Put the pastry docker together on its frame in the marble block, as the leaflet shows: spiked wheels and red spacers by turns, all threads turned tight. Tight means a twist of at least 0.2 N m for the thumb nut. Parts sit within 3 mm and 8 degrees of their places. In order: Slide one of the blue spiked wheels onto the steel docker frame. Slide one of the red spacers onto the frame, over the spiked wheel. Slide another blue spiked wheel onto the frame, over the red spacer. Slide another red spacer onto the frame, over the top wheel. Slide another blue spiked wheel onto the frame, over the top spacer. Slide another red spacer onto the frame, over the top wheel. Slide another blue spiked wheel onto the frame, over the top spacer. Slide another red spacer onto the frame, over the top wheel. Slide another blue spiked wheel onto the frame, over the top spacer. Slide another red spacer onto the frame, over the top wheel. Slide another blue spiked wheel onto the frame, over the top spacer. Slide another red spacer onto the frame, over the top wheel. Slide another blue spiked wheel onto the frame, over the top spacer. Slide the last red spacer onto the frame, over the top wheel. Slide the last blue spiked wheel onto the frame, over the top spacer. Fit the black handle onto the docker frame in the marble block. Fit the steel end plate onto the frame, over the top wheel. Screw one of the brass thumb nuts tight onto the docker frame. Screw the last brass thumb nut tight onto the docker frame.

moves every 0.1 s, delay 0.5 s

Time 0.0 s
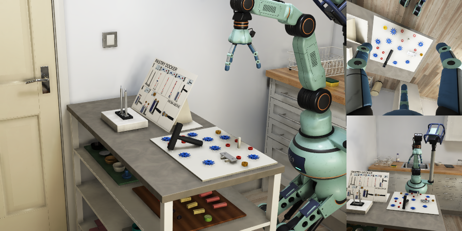C519 R570622751500600500532500405142t500418647i571541647m429541647e640588793

hold
R500498500
R500493500e500493500
R500486500e501485500
R500480500e500480500
R500475500e499480499
R499474500e498481499
R499476500e499480499
R500478500e500479500
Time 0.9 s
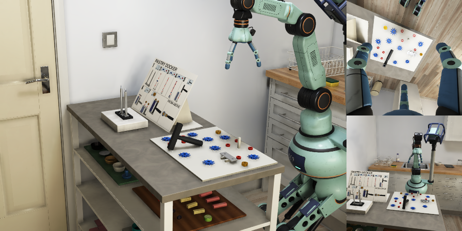C519 R570619752500600500532500405142t500418647i571541647m429541647e640587793

R500478500e501478500
R500479500e501477501
R499479499e502476501
R500477499500500501500e502474501
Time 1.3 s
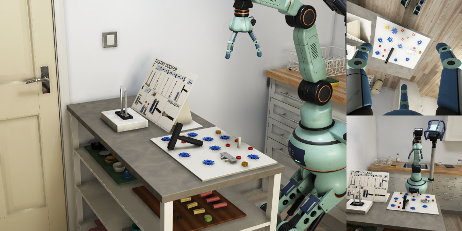C519 R570608752500600500532500405142t500418647i571541647m429541647e639578792

R500478500e502474501
R500480500e502475501
R500484500e502475501
R500490500500500499500e504475502
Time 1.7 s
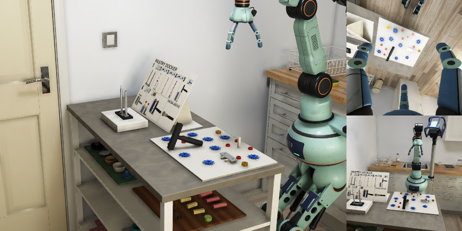C519 R570599752500600500532500405142t500418647i571541647m429541647e639569792

Re502485501
hold
R501502501
hold
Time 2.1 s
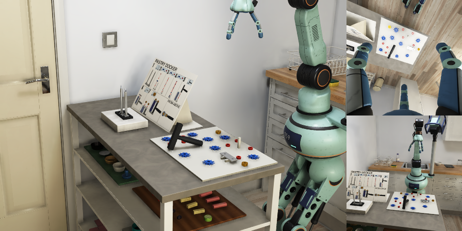C519 R570589751499600500532500405142t500418647i571541647m429541647e640557793

hold
hold
B501498501
B503495502
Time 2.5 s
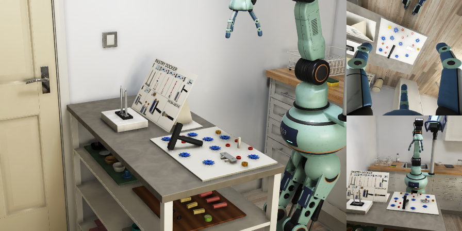C519 R569588751500600500532500405142t500418647i571541647m429541647e641550793

B505491503
B507487504
B509483506
B512478507
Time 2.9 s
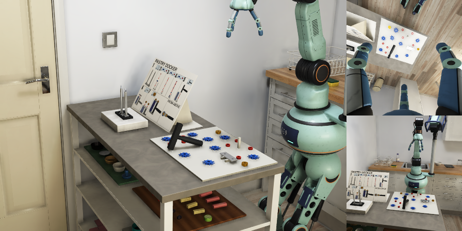C519 R569588751500600500532500405142t500418647i571541647m429541647e641551793

B513475508
B515473510
B516470511
B518468511
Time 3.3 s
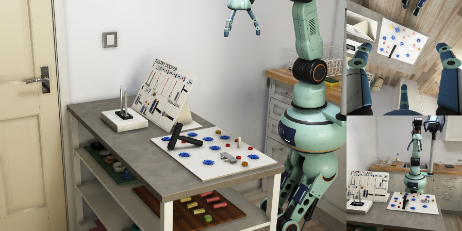C519 R566588754500600500533500406142t500418647i571541647m429541647e638551796

B519466511
R500500500 B520464512
B520463513
B520463513
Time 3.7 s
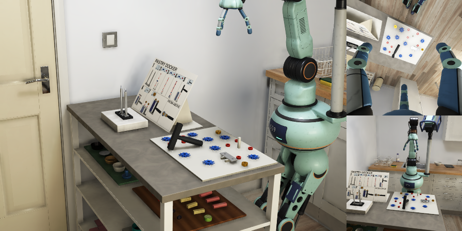C519 R558588760500600500536500407142t500418647i571541647m429541647e629551803

B520463513
B520463513
B520464513
B519466512
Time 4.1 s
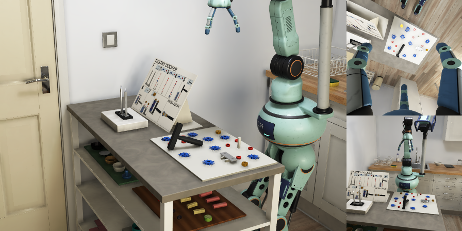C519 R547588768500600500539500408142t500418647i571541647m429541647e617551814

B518467511
B517469510
B515472509
B513475509
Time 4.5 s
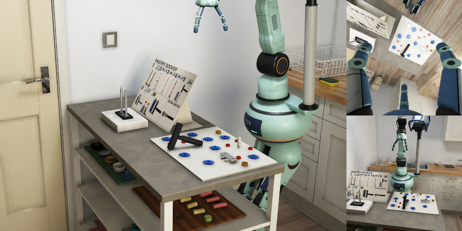C519 R534588776500600500543500410142t500418647i571541647m429541647e602551825

B512478508
B510482506
B508486505
B506490504
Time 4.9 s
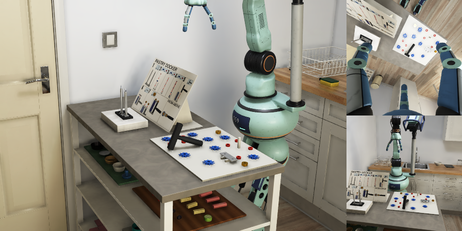C519 R523588783500600500546500411142t500418647i571541647m429541647e589551834

B503494502
hold
hold
hold
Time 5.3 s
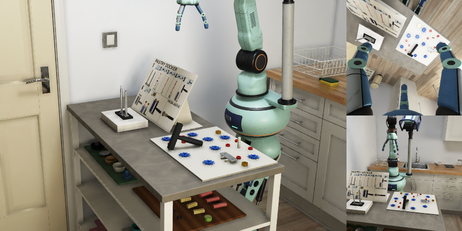C519 R516588787500600500548500412142t500418647i571541647m429541647e580551840

hold
hold
hold
hold
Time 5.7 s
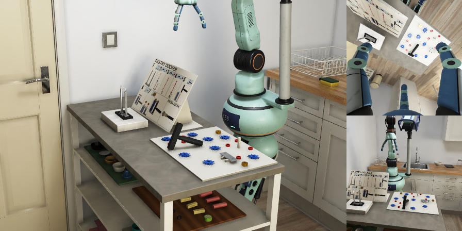C519 R514588788500600500548500412142t500418647i571541647m429541647e577551842

hold
hold
hold
hold
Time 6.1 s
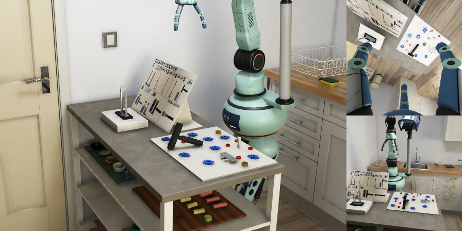C519 R514588788500600500548500412142t500418647i571541647m429541647e578551842

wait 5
R500502500t500501500i499500500m501500500
R498509498t500512500i490494500m510494500
R497518496
R495526494t500511499i491495499m509495499
R495531494500501500500t500507499i491495499m509495499
R494533493500503500500t500506500i490495500m510495500
R494532493500503500500t500505500i490494500m510494500
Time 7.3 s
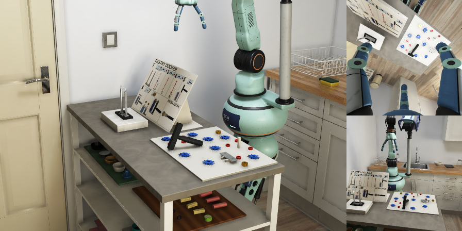C519 R514589788500600500548500412142t500419647i570541647m430541647e578551842

R495532493500503500500t500506500i489494500m511494500
R495533493500504501500t500507500i490494500m510494500
R494533494499504501500t500508500i490494500m510494500
R494533494499504500500t500508500i490494497m510494497
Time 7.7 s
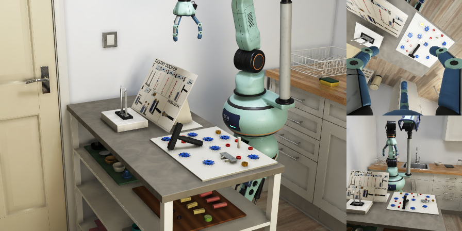C519 R512601785500600500547500412116t500433646i557533646m443533646e577551841

R494533493500504500500t500508500i490494493m510494493
R494533493500504500500t500509500i490494490m510494490
R495532493500504500500t500509500i493496491m507496491
R495532493500505501500t500512494
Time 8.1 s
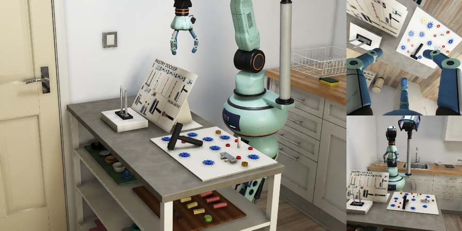C519 R510615782500600500542500409092t500441646i545526647m455526647e575552839

R494532493500504501500t500512490i497498495m503498495
R494533494500504500500t500512488
R494533494499504500500t500509495i496498498m504498498
R495533493499504500500t500508501i489494495m511494495
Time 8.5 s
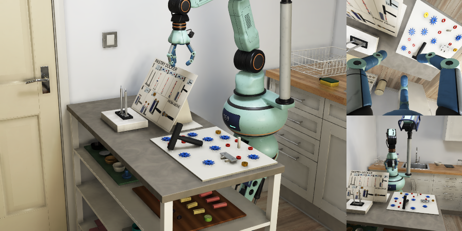C519 R507630779500600500536500407065t500451647i532518639m468518639e572553836

R495532493500504500500t500498502i500501500m500501500
R495533493500504500500t500499496i502501501m498501501
R494533493500504501500
R494532494500504501500i503501501m497501501
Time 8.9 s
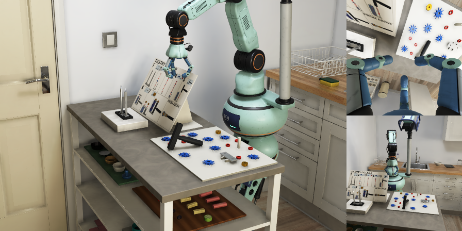C519 R505644776500600500530500405049t500466636i528516633m472516633e567556832

R494532494499504500500
R494533494499504500500
R495533493500504500500
R495533493500503500500
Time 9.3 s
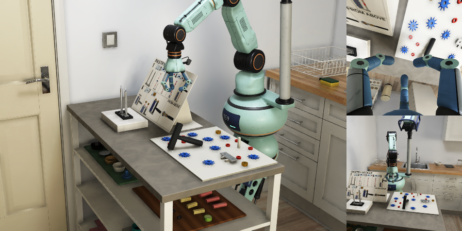C519 R502659773500600500524500403045t500468635i525515632m475515632e561560826

R494532493
R494533494500501501500
R495533494
R496533494
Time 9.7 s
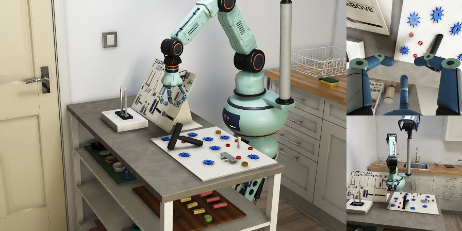C519 R500674770501600500518500402047t500468633i527516633m473516633e555565821

R496534494
R496531495
R497525497
R499518499
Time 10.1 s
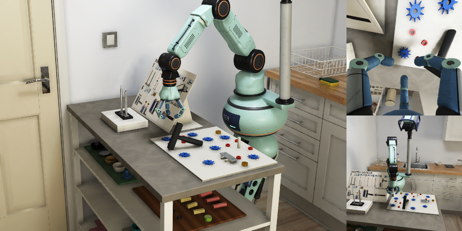C519 R497688767500600501516501401047t500468632i527516633m473516633e548573814

R500510500
R500504500
hold
hold
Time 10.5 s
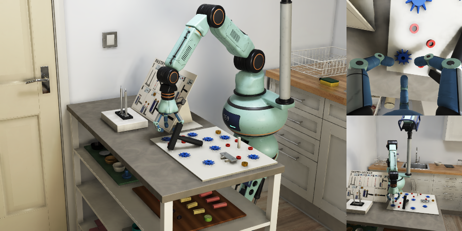C519 R495702764500600501516501401047t500468632i527516633m473516633e543581809

hold
R499508500
R498515499
R498517499
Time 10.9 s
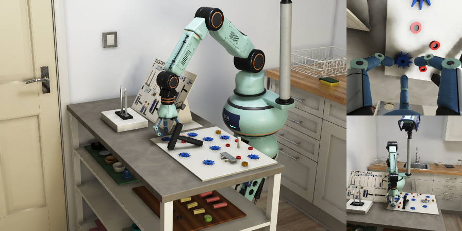C519 R495706764500600500516500401047t500468633i527516633m473516633e541584807

R499514500
R500508500
hold
hold
Rt500511500i491495500m509495500
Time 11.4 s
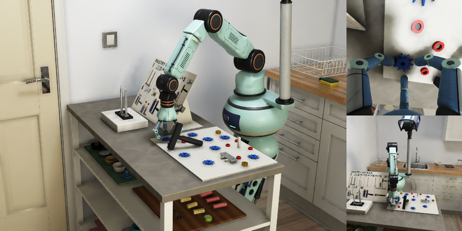C519 R495711764500600500516500401047t500468632i527516633m473516633e540586806

Rt500501500i497499499m503499499
Rt500502499i496498498m504498498
hold
R499496501
